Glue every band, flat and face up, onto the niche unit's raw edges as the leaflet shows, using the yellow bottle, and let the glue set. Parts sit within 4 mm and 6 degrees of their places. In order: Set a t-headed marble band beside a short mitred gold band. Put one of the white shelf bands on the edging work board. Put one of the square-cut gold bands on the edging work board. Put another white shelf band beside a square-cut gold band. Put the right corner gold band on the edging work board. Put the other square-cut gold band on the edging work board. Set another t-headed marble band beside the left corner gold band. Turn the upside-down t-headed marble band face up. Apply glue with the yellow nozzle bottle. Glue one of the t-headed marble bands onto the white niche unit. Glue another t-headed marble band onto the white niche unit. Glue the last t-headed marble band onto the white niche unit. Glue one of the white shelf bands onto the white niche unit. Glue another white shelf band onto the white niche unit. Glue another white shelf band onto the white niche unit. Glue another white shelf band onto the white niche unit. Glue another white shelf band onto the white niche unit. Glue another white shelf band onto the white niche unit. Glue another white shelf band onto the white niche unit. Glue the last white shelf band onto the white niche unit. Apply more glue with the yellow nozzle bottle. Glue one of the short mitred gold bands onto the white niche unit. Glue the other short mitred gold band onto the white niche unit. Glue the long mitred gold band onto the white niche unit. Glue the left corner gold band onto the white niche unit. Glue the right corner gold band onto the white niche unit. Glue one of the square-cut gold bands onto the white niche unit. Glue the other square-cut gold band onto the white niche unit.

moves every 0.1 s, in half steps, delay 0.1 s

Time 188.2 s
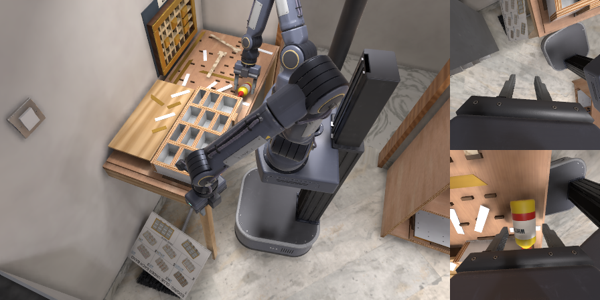C555 R518751506488595472592500462073e542620536 L484707343500600501573499569039e544603362

R500516496
hold
hold
R502498501500498500465
hold
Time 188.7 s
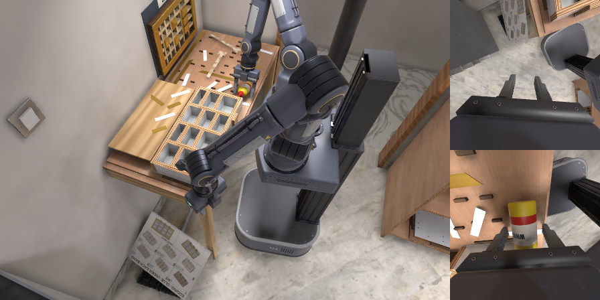C555 R518753506489595473592500461073e539622537 L484707343500600501573499569039e544603362

R503498499500500500500
hold
hold
hold
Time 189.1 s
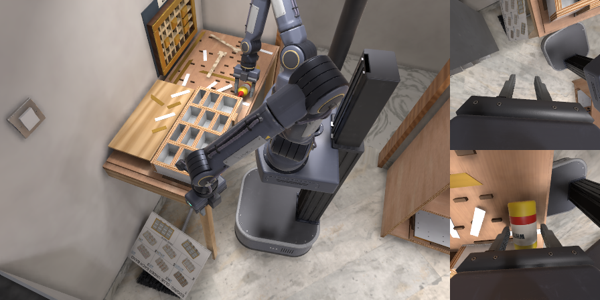C555 R518753506489595472592500462058e539622537 L484707343500600501573499569039e544603362

hold
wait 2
R500500500500500500492
hold
hold
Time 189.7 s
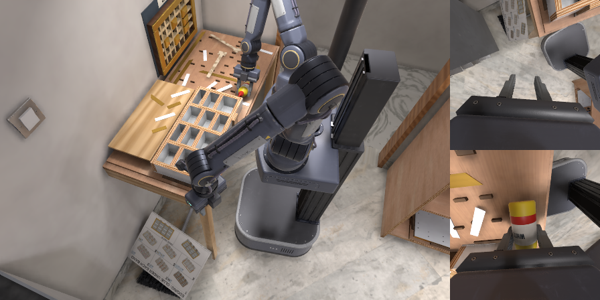C555 R518753506489595472592500461044e539622537 L484707343500600501573499569039e544603362

hold
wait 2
R503478499
R501458498500498500500
R499448497503490499500
